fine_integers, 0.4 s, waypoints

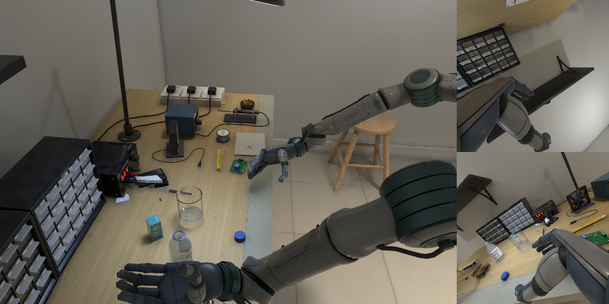R 657 44 85, -20 93 -32, 98 21 0, 80, tips 15 0 122, 21 94 122, 4 95 123, -12 96 120, -28 95 102. L 556 609 306, 11 47 87, -72 -57 40, 81, tips 15 0 122, 21 -95 121, 4 -96 123, -12 -96 120, -28 -96 102. Camera 287 832 760, 44 -70 -57, -85 -53 0
65723,4385,8517,-12609,-15616,-9058,7976,1491,4,12209,2124,9445,12171,405,9514,12290,-1241,9572,11966,-2846,9519,10180,55620,60882,30563,-1251,6245,22428,8132,1507,47,12211,2118,-9543,12133,410,-9625,12288,-1245,-9641,11958,-2818,-9557,10161

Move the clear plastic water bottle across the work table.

65714,4404,8517,-12608,-15616,-9058,8005,1500,-24,12208,2126,9441,12173,403,9531,12289,-1242,9556,11968,-2841,9563,10207,56832,60451,30500,3502,3388,22603,8223,1511,58,12205,2122,-9567,12097,409,-9605,12289,-1249,-9645,11955,-2824,-9569,10203
